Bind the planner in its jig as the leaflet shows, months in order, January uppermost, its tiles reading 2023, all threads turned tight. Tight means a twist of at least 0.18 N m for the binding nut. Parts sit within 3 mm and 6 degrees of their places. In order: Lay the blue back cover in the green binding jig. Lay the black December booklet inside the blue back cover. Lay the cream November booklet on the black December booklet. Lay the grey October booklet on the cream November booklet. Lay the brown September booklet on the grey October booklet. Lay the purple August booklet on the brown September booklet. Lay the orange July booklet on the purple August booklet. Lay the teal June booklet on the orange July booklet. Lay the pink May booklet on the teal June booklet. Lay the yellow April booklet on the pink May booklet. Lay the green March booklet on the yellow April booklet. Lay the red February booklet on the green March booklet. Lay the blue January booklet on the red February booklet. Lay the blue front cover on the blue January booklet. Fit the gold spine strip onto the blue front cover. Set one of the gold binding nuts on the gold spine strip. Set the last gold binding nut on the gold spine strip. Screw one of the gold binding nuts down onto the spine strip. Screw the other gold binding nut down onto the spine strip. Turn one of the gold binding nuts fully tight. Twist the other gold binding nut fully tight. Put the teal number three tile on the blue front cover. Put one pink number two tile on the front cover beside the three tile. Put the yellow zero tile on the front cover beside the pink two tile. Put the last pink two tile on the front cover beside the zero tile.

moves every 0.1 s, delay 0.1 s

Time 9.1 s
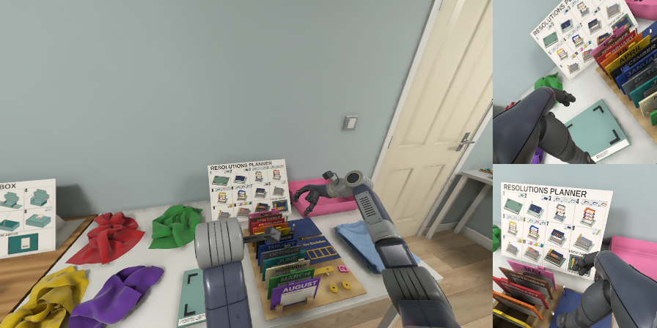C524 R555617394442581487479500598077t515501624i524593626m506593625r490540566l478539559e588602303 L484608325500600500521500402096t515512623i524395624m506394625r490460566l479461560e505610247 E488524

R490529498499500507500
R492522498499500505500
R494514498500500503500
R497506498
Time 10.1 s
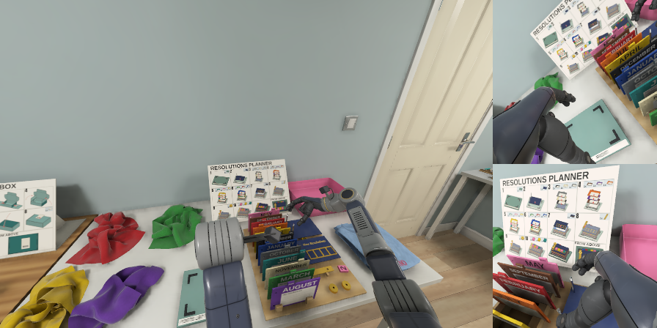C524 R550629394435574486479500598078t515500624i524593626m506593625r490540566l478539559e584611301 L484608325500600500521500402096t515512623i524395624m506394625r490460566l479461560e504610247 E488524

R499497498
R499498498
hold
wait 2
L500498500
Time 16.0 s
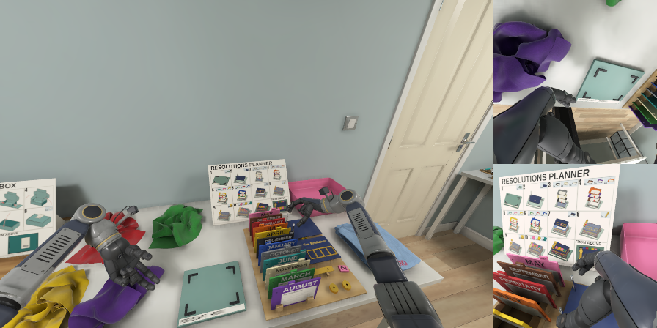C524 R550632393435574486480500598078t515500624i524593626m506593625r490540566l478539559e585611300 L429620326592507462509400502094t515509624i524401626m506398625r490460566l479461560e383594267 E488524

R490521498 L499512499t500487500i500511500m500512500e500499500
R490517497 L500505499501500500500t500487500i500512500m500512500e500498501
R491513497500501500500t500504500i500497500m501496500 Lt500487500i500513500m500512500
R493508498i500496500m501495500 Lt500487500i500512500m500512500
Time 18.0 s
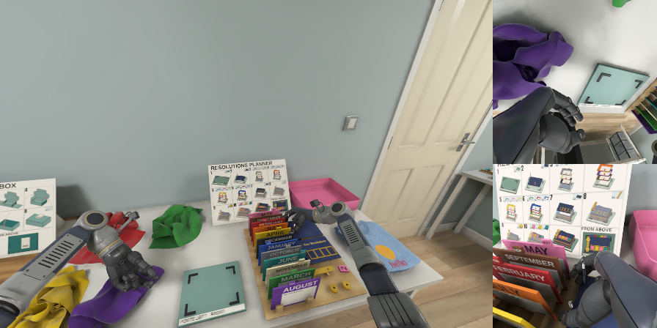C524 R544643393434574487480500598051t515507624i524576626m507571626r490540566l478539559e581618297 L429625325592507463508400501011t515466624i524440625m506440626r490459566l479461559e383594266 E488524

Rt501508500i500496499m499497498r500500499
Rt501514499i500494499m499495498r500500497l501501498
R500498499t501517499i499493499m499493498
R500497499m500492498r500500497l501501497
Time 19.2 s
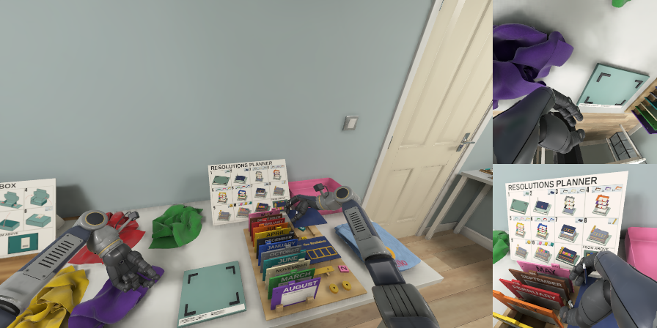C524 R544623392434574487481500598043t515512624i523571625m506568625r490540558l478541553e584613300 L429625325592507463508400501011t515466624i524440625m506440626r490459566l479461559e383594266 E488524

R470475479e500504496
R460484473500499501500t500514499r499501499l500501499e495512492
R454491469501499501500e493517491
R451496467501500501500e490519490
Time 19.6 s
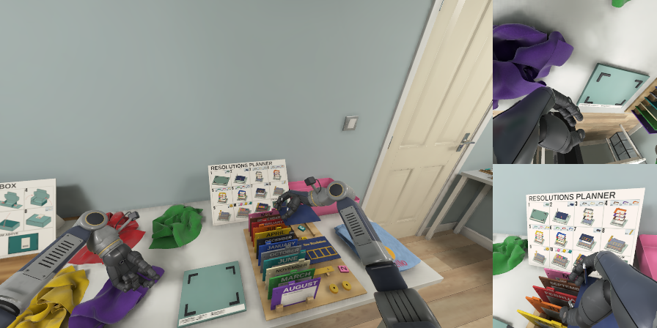C524 R529614383434574487480500598043t515512624i523571625m506568625r490541557l478542552e585614298 L429625325592507463508400501011t515466624i524440625m506440626r490459566l479461559e383594266 E488524

R450498466501500502500r500501499l500500499e488519490
R449499464501499502500e487517491
R449500464e486515493
R450499465501499501500e484513495
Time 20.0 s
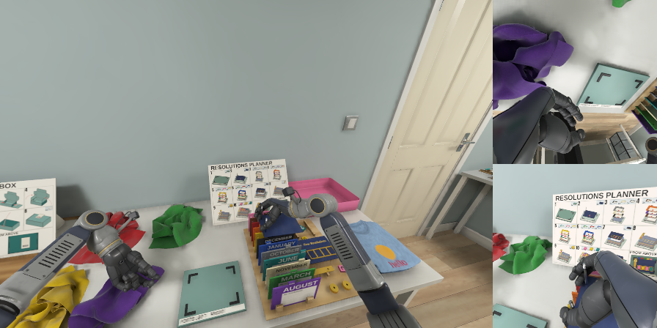C524 R507613367433573488480498598043t514512624i523571625m506568625r490542556l478542551e580622293 L429624326592507463508400501011t515466624i524440625m506440626r490459566l479461559e383594266 E488524

R450499465501499502500e483511497
R450500465501500502500e483510499
R451501465501500501500e481509501
R453504467501500501500e480508501
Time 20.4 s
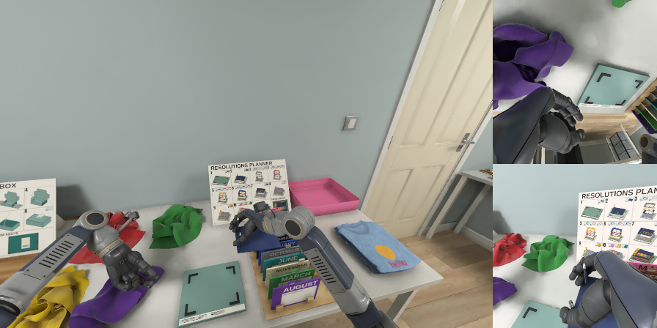C524 R484613352431571489480496598043t514512624i523571625m506568625r490542556l478542551e573628291 L429625326592507463508400501011t515466624i524440625m506440626r490459566l479461559e383594266 E488524

R459507471501500501500e481508499
R476506482e488505498
R493502493e497501500
R501499499
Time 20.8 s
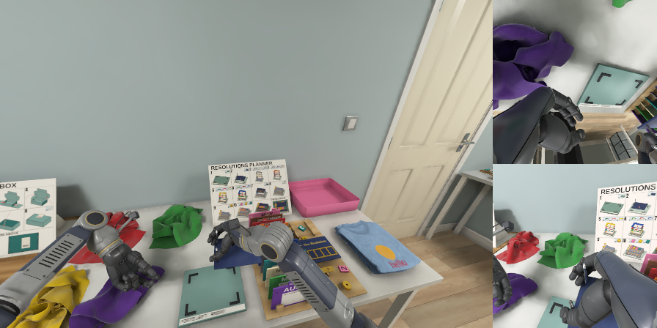C524 R470616342430571490480495598043t514512624i523571625m506568625r490542556l478542551e565631291 L429625326592507463508400501011t515466624i524440625m506440626r490459566l479461559e383594266 E488524

hold
hold
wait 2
R502500500
hold
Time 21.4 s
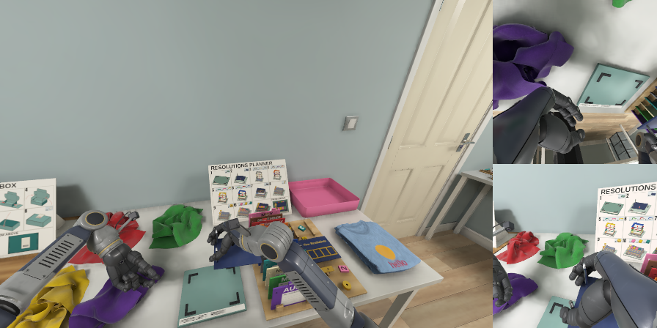C524 R470616343430571490480495598043t514512624i523571625m506568625r490542556l478542551e565631291 L429625326592507463508400501011t515466624i524440625m506440626r490459566l479461559e383594266 E488524

hold
hold
R485508488
R468518477501500501500
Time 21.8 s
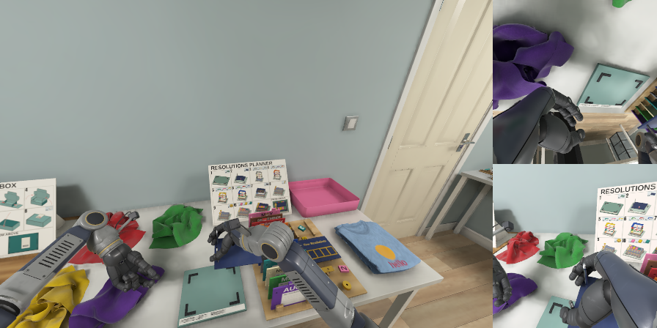C524 R470616342430571490480494598043t514512624i523571625m506568625r490542556l478542551e565631291 L429625326592507463508400501011t515466624i524440625m506440626r490459566l479461559e383594266 E488524

R463521473
R466521475
R475523481
R484524487e495508487
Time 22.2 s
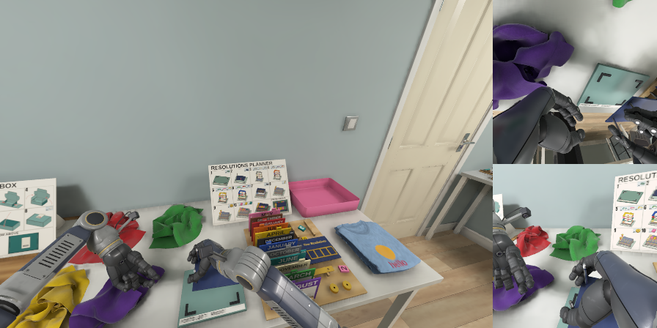C524 R454626332430570490480494598043t514512624i523571625m506568625r490542556l478542551e558636286 L429625326592507463508400501011t515466624i524440625m506440626r490459566l479461559e383594266 E488524

R492523493e500507486
R498522498e502507485
R501517499e502506487
R502510499e502504492
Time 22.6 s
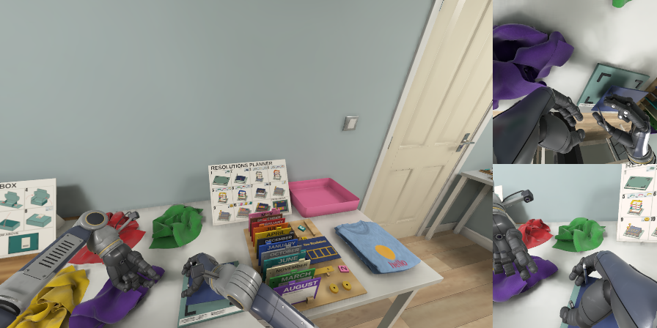C524 R451636329429570490480494598043t514512624i523571625m506568625r490542556l478542551e556639280 L429625326592507463508400501011t515466624i524440625m506440626r490459566l479461559e383594266 E488524

R501504499e501501497
Re501500500
hold
hold
R500503500500498501500
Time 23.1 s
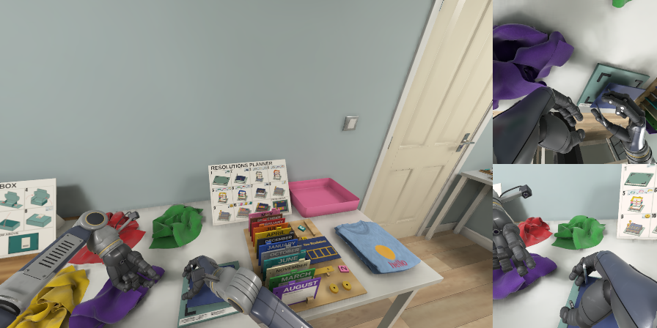C524 R451639329429570490480493598043t514512624i523571625m506568625r490542556l478542551e556640277 L429625326592507463508400501011t515466624i524440625m506440626r490459566l479461559e383594266 E488524

R499507501500496503500
R499507501500496502500
R500505500500498501500
R501503499
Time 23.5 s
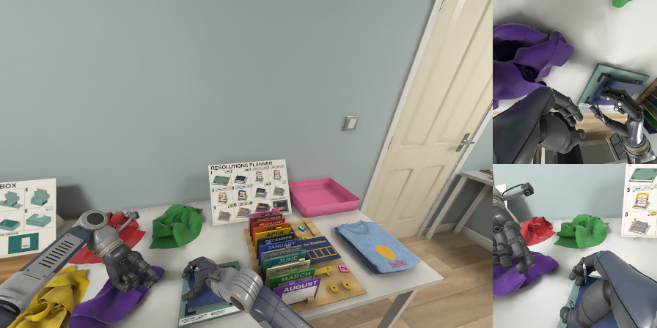C524 R450641330428568487476493597043t514512624i523571625m506568625r490542556l478542551e557640276 L429625326592507463508400501011t515466624i524440625m506440626r490459566l479461559e383594266 E488524

R503502499
hold
R503501500501500499500
R501503500501500497500
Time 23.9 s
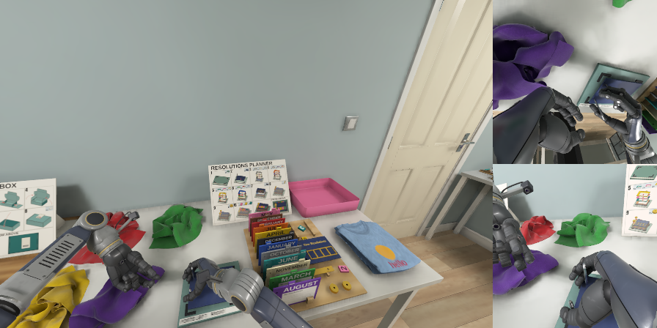C524 R451642330428568487475493597043t514512624i523571625m506568625r490542556l478542551e558641275 L429625326592507463508400501011t515466624i524440625m506440626r490459566l479461559e383594266 E488524

R500504499501501495500t499514499i500496500r500501500
R501503499501501496500
R501502498
R501501497500500499500
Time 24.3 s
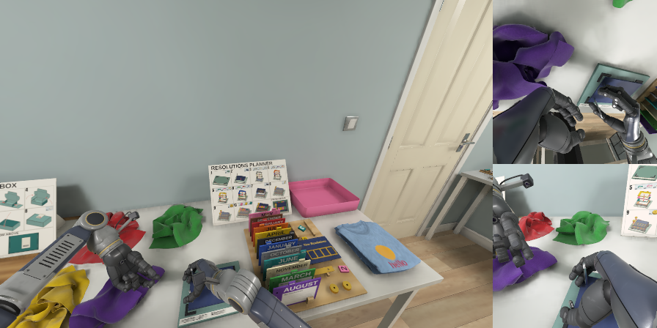C524 R451644330431572488476493597044t514512624i523571625m506568625r490543556l478542551e557640277 L429625326592507463508400501011t515466624i524440625m506440626r490459566l479461559e383594266 E488524

R501501496499500499500
R501501498498500499500
R501501500496500500500
R501502501496500500500
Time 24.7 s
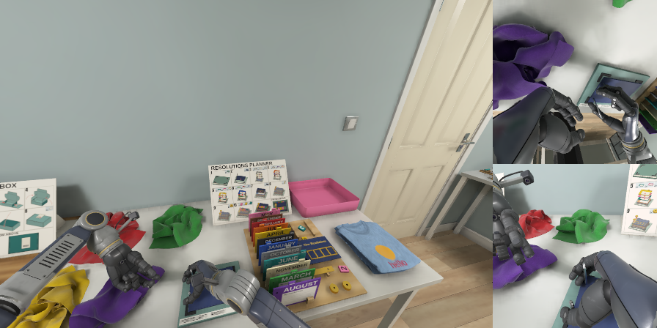C524 R450644329432573487476495597044t514512624i523572625m506569625r490543556l478542551e557640277 L429625326592507463508400501011t515466624i524440625m506440626r490459566l479461559e383594266 E488524

R501502501496500500500
R501502501497500500500
R501502501498500500500
R502501500
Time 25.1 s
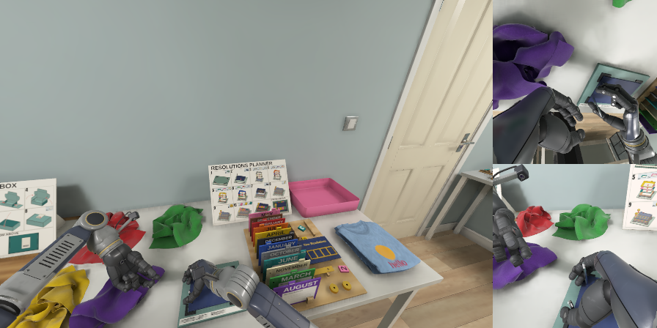C524 R450645330432572482475501597043t514512624i523571625m506568625r490543556l478542551e557639280 L429625326592507463508400501011t515466624i524440625m506440626r490459566l479461559e383594266 E488524

hold
hold
R502497500501500501500
R502494499502500502500
R501491499503500503500
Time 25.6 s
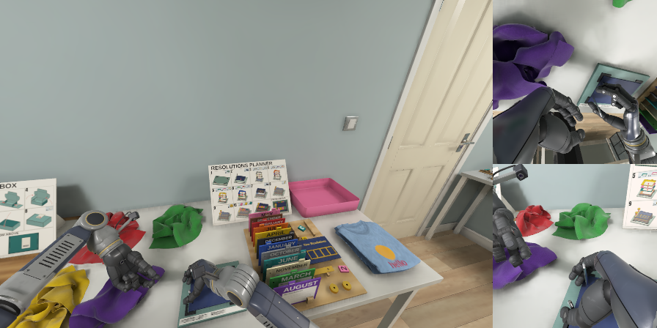C524 R450645330432572482475501597043t514512624i523571625m506568625r490543556l478542551e557639280 L429625326592507463508400501011t515466624i524440625m506440626r490459566l479461559e383594266 E488524

R501491499504500503500e503501499
R501492498503500503500
R501492498502500503500
R501493499502500502500t502514499
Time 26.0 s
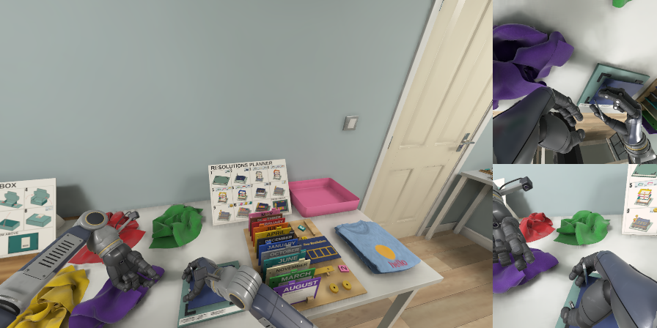C524 R450641330429569485476495597043t513512624i523571625m506568625r490543556l478542551e558640278 L429624326592507463508400501011t515466624i524440625m506440626r490459566l479461559e383594266 E488524

R501496499
hold
hold
R500501499500500502500
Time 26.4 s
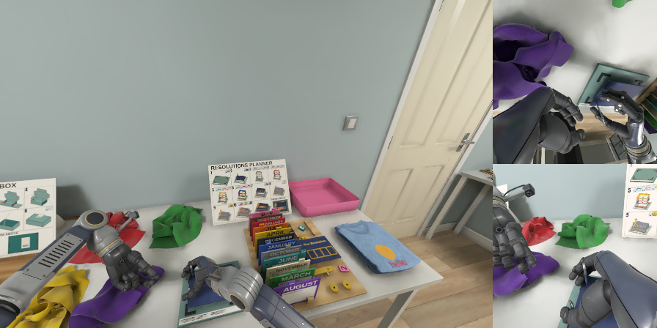C524 R450640329428568487476493597043t514512624i523571625m506568625r490543556l478542551e558640277 L429624326592507463508400501011t515466624i524440625m506440626r490459566l479461559e383594266 E488524

R500504500499500503500
R500504500
R501503500
R503501499
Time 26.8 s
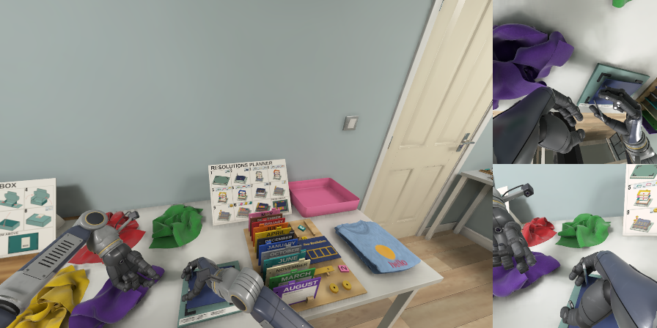C524 R450641330426566486476494597043t514512624i523571625m506568625r490543556l478542551e558641275 L429624326592507463508400501011t515466624i524440625m506440626r490459566l479461559e383594266 E488524

R504500500
R502501500501500499500
R501503499501500497500
R500504499501500496500
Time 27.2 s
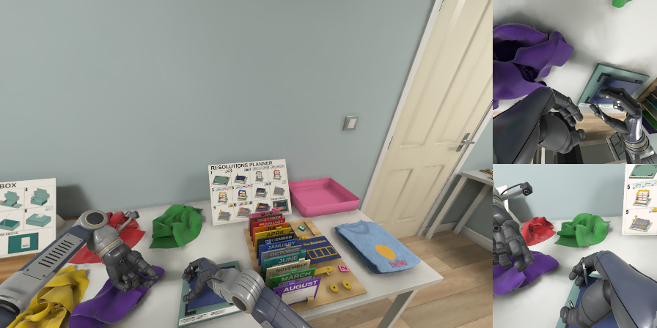C524 R451642330427567486476493597043t514512624i523571625m506568625r490543556l478542551e558641275 L429624326592507463508400501011t515466624i524440625m506440626r490459566l479461559e383594266 E488524

R500504499501500496500
R500502498
R500501497500500499500
R501500497
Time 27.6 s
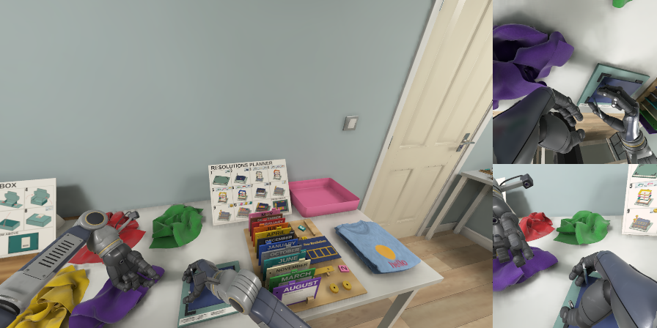C524 R450644329430570487476494597043t514512624i523571625m506568625r490543556l478542551e557641276 L429624326592507463508400501011t515466624i524440625m506440626r490459566l479461559e383594266 E488524

R501500497499500500500
R501501498498500500500
R500501500496500499500
R500502501495500499500
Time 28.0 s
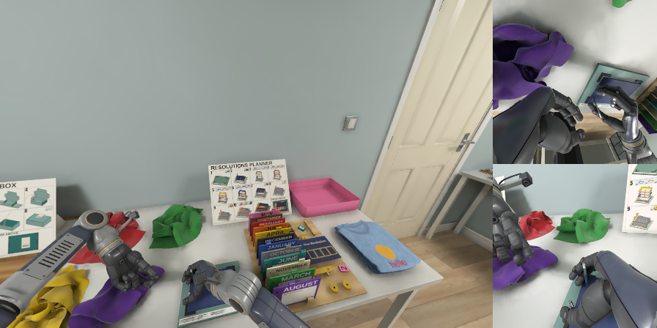C524 R450644329430570485476496597043t514512624i523571625m506568625r490543556l478542551e557641276 L429624326592507463508400501011t515466624i524440625m506440626r490459566l479461559e383594266 E488524

R501501501496500500500
R501501501
R501500500499500500500
R501500500
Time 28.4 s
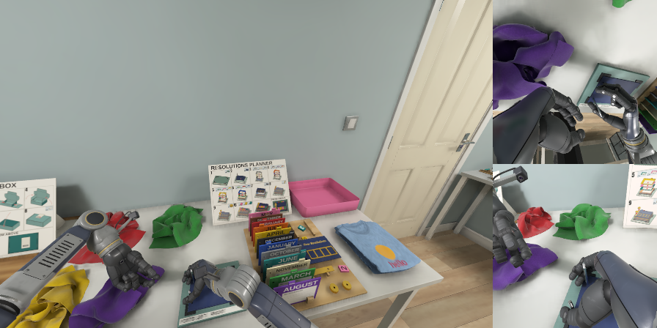C524 R450645329431570481475501597043t514512624i523571625m506568625r490543556l478542551e557640279 L429624326592507463508400501011t515466624i524440625m506440626r490459566l479461559e383594266 E488524

hold
Rm500494499
hold
Rt501511499i500496499m500495499
Rt500503500i500499500m500498499
Rt500499500i500501500m500501500
Rt500498500i500503500m500502499
Rt500498500i500504500m500503500
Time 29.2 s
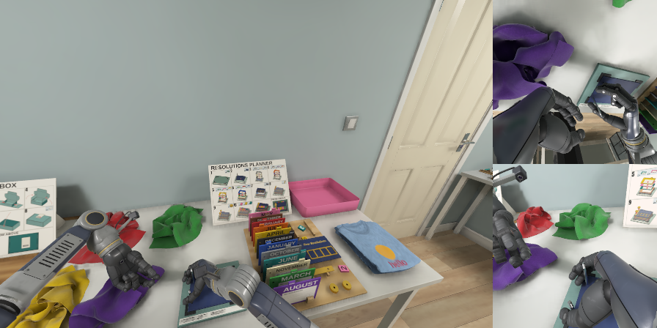C524 R450645330431570481475502597047t514509623i524572625m507569625r490543556l478542551e557640279 L429624326592507463508400501011t515466624i524440625m506440626r490459566l479461559e383594266 E488524

Rt500497500i500505500m499504500
Rt500489500i500516500m499519500r500498503l501498504
Rt501484500i500518500m500522500r500497504l500499503
Rt501491500i500514500r500498507l501498506
